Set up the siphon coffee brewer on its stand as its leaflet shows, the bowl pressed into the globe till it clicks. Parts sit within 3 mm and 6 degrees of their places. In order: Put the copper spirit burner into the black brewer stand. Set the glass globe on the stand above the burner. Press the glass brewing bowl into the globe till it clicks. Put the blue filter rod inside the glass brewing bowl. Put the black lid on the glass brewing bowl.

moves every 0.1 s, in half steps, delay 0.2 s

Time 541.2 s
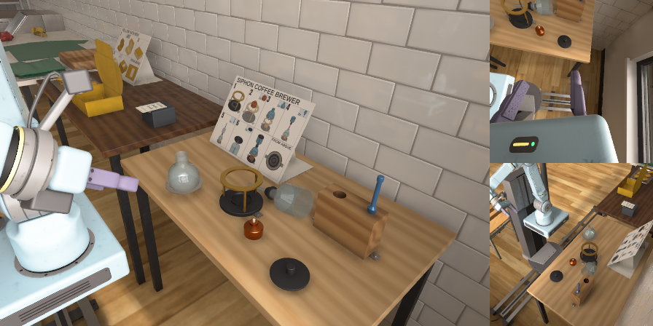C531 R466555331564557551576462447072e399498373

hold
R507508509
R517520523
R529536539499502504500
R539550552499506508468
R544560561498510514500
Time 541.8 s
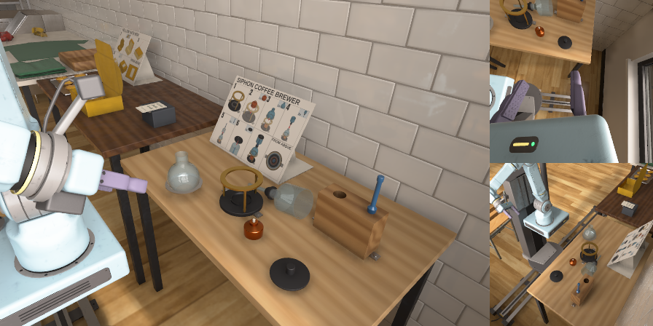C531 R470559336564558551576463446072e400498374

R546568569497514522500
R546570571496518528500
R546568573496522530500
R544568573498524530500
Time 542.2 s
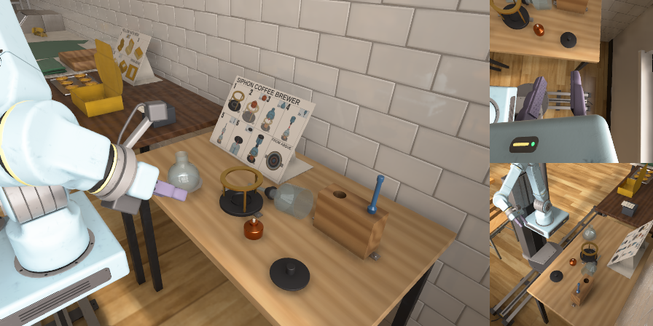C531 R480573350560568543575473439040e401497378

R540568575498524530500
R536568574496522528500
R535568576495522523500
R533568576497522522500
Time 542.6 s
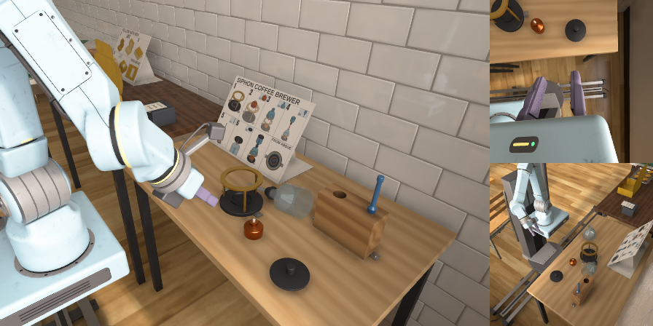C531 R489588367550581532567487427040e406498379

R529568575497522520500
R528570575497522520500
R526566572497520518500
R524564568496518516500e570522520
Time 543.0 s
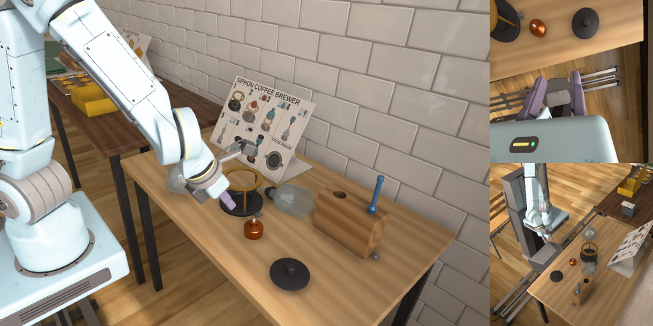C531 R496604384541588522556495417040e419501380

R523562566496518514500e570524532
R521560564498518512500e567528550
R520564568498518512500
R520568568496520514500
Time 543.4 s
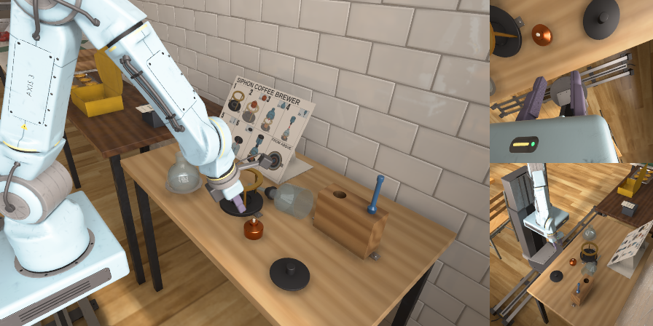C531 R501618398534593515545498410040e434506388

R521566566496518512500
R519566565497516510500
R515554551499512508500
R511540538499508504500
